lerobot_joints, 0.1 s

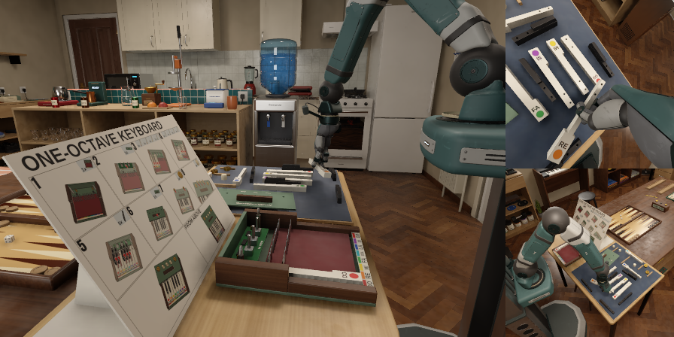R joints 27 32 126 22 40, 403 -134 75, -23 55 -80, 32 -74 -60, 0, tips 45 60 110, 21 48 121, 5 40 64. Torso joints 635. Base. Camera 254 828 341, 37 -89 -28, -92 -38 -1
{"j1.pos": 26.6, "j2.pos": 32.5, "j3.pos": 125.5, "j4.pos": 21.6, "j5.pos": 40.2, "grip.pos": 0, "thumb_x.pos": 44.8, "thumb_y.pos": 59.9, "thumb_z.pos": 109.8, "index_x.pos": 20.5, "index_y.pos": 48.3, "index_z.pos": 121.1, "middle_x.pos": 5.4, "middle_y.pos": 40.2, "middle_z.pos": 64.0, "t1.pos": 635.2, "forward.pos": 0.0, "left.pos": 0.0, "turn_left.pos": 0.0}

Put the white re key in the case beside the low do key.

{"j1.pos": 18.6, "j2.pos": 30.0, "j3.pos": 130.6, "j4.pos": 19.0, "j5.pos": 40.2, "grip.pos": 0, "thumb_x.pos": 41.5, "thumb_y.pos": 58.2, "thumb_z.pos": 111.6, "index_x.pos": 20.7, "index_y.pos": 49.0, "index_z.pos": 121.3, "middle_x.pos": 5.5, "middle_y.pos": 40.3, "middle_z.pos": 64.1, "t1.pos": 635.2, "forward.pos": 0.1, "left.pos": 0.0, "turn_left.pos": 0.0}
